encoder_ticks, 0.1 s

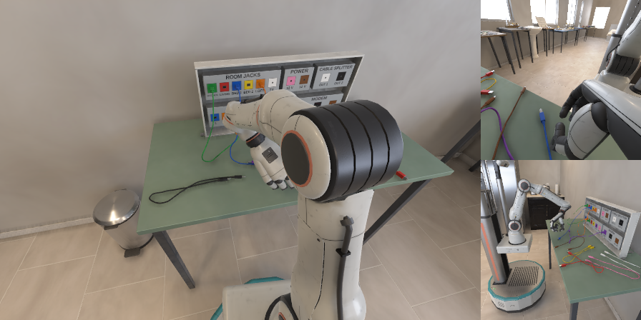R joints -12 14 107 -69 119 149, 468 -79 42, 16 -47 -87, -94 -33 0, 3, tips 25 48 151, 26 83 153, 9 62 103, -14 57 92, -30 56 83. Torso joints 313. Base. Camera 22 149 583, 71 -7 -70, -10 -100 0
1913,2209,3264,1268,3401,3744,3,25,48,151,26,83,153,9,62,103,-14,57,92,-30,56,83,313,0,0,2048

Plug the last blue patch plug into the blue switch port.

1908,2179,3299,1244,3348,3726,12,24,43,154,24,91,156,9,62,105,-14,57,94,-30,56,85,312,0,0,2048
